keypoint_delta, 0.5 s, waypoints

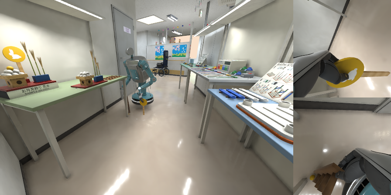R -435 765 1987, 29 64 -71, -19 76 62, 7, tips 14 32 125, 22 53 125, 4 55 126. L -70 699 1596, 46 88 -15, 27 2 96, 4, tips 15 -35 124, 21 -53 126, 5 -54 125. Base. Camera 1036, -1 37 93, 100 1 0

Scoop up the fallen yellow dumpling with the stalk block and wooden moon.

R532500505483502496490492489t505536483i497481491m501492496 L500500500499499496501500504t500485495i499510496m499505498
